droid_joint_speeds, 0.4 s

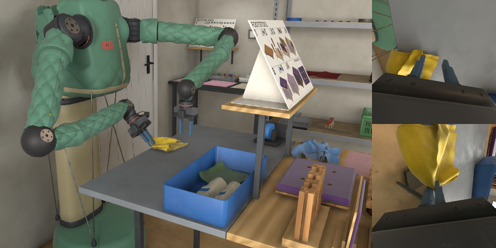R joints 30 44 -88 140 -14 -95 -2, 437 -96 819, 71 0 -71, 71 0 71, 7. L joints 89 30 -118 122 71 -66 0, 553 25 860, 2 -1 -100, 99 -12 2, 43. Torso joints 762. Base. Camera 1310 -1423 1385, -44 85 -28, 88 47 2

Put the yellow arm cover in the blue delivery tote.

[0.00, 0.00, 0.00, 0.00, 0.00, 0.00, 0.00, 0.96, 0.01, 0.03, -0.03, 0.37, -0.68, -0.19, 0.57, 0.51, 0.000, 0.000, 0.000, 0.000]
